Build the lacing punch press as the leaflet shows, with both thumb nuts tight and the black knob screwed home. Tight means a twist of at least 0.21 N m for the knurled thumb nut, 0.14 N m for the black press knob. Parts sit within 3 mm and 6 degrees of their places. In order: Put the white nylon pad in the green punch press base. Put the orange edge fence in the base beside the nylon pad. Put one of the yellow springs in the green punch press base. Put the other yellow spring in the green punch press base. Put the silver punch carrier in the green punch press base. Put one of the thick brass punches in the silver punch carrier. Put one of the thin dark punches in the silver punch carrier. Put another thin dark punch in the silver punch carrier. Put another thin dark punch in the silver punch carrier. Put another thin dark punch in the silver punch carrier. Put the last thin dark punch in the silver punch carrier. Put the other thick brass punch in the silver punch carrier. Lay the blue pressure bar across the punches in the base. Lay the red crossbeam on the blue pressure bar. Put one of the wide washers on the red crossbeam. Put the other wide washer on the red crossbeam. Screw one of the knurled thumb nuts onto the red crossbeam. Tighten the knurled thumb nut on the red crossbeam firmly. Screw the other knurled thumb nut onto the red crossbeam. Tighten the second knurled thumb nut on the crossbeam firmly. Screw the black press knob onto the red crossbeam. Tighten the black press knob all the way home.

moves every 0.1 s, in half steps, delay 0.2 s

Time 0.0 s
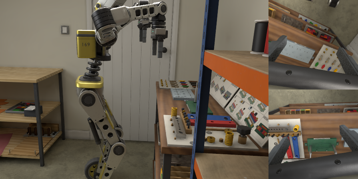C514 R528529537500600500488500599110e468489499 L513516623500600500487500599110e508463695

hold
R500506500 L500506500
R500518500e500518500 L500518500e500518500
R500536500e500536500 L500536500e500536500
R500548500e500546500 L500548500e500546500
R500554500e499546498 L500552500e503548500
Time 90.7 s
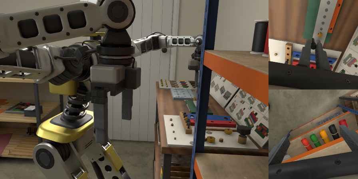C514 R491546358500600500533500594110e421508350 L582565534500600499600500491011e528514582

L501514502
L500504500
hold
hold
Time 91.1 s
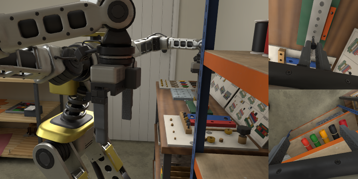C514 R491546358500600500533500594110e421508350 L586569537500600500600500492011e529515582

L499508498
L499516498499500498500
L500520500
L502520499
L500530500
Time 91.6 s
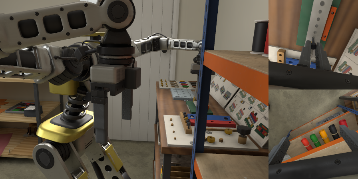C514 R491546358500600500533500594110e421508350 L585571537501600500600499492011e529515582

L500538500
L500532500
L500520500
L500510500
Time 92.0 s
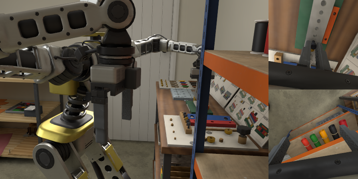C514 R491546358500600500533500594110e421508350 L585577537501600500600499492011e529517582

hold
hold
L500502500500500500512
hold
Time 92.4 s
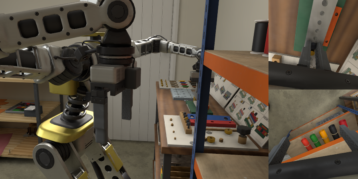C514 R491546358500600500533500594110e421508350 L585580537501600500600499492011e529517582

hold
hold
L500490500
L500472500
L500448497500502500500
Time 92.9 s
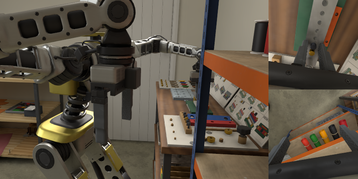C514 R491546358500600500533500594110e421508350 L585580537501600500600499492023e529517582

L498424497500506500500e497480500
L486418480500510500500e501472494
L472430456500512500500
L458466437501514502500
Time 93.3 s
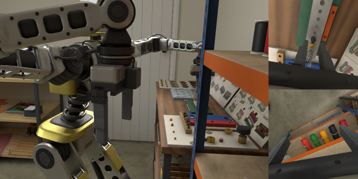C514 R491546358500600500533500594110e421508350 L585570537501600499600499490023e529515582

L450510425501514502500
L448542422501512502500
L448552422500510500500
L449554423498510501503
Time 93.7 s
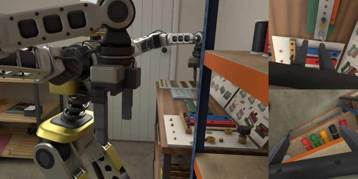C514 R491546358500600500533500594110e421508350 L577562525501600500598499481023e531511580

L449554423498512501500
L452554424498510501500e539488455
L454552427500510500500
L463546443500508500500
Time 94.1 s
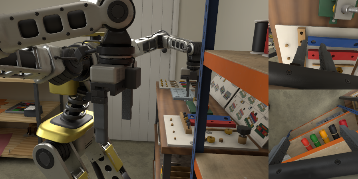C514 R491546358500600500533500594110e421508350 L567572510501600500597500474026e537511574

L476540466498506501500
L490532485
L498528497
L500522500
